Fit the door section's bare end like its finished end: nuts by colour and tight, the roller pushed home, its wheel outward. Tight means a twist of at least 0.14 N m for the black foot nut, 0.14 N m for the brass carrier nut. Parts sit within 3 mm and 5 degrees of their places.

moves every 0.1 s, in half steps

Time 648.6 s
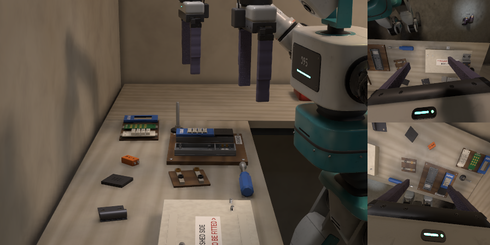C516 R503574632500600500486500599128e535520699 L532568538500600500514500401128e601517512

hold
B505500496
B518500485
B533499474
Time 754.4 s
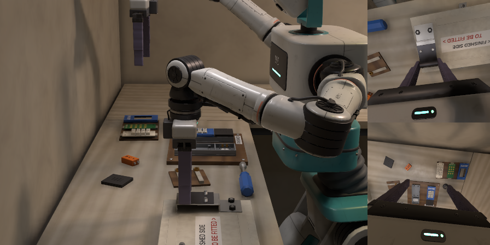C516 R469574661500600500509500600128e524524710 L498624536500600500495500400058e557574493

hold
hold
hold
L500488500
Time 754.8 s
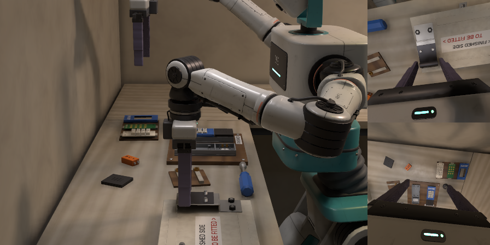C516 R469574661500600500509500600128e524524710 L498625536500600500495500400072e557574493

L500468500500498500500e494484500
L501458514500482500496
L504464538500454500500
L507478558500430500491
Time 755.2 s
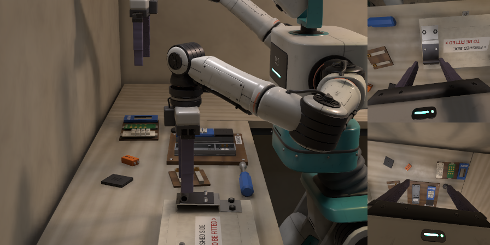C516 R469574661500600500509500600128e524525710 L498617540500600500512500401072e554571494

L508490569500418500500
L508498571500414498486
L508500571502412498500
L510500573502410500495e461488526
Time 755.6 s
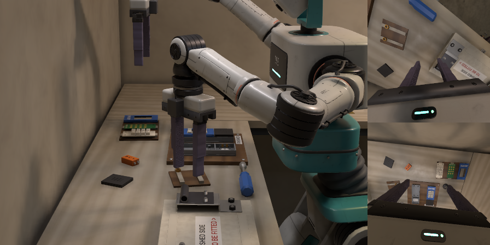C516 R469574661500600500509500600128e524525710 L500616555500600500568500427058e545571499

L510500573500410500500
L508500571500412500495
L508500571502412500500
L508500573502410500495
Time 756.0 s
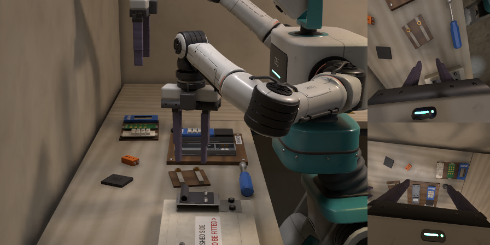C516 R469574661500600500509500600128e524525710 L502616569500600499597500476048e535568507

L508500573500410500500
L508500571500412500495
L510500571502412500500
L510500573502412500495
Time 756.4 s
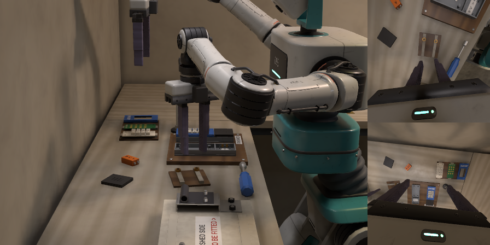C516 R469574661500600500509500600128e524525710 L504616586500600500588500548038e526566517

L508500571500412500500e463478554
L507516564500418500497e470486546
L507542552502432502500
L506556536502454500500
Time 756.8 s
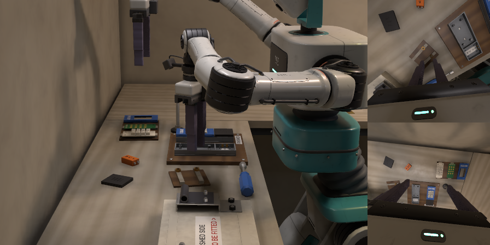C516 R469574661500600500509500600128e524525710 L506620600500600500546500589030e519564527

L501552516500478500500
L500536504
hold
L500502500
